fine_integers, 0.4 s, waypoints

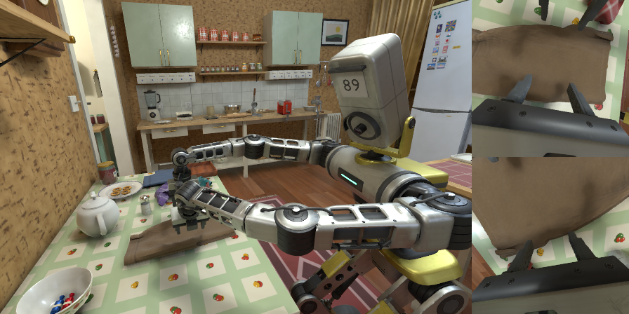R 620 -245 811, 0 0 -100, 98 19 0, 69. L 594 -106 810, 10 -52 -85, -98 -19 0, 70. Base. Camera 507 560 1268, -11 -94 -31, -99 13 -4
62018,-24472,81128,-19976,-24213,58,6882,59382,-10627,81024,21027,-17289,5967,7036,0,0,0

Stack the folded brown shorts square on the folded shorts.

61885,-24036,77380,-19986,-24209,57,6882,59383,-10610,77832,21032,-17296,5975,7037,0,0,3
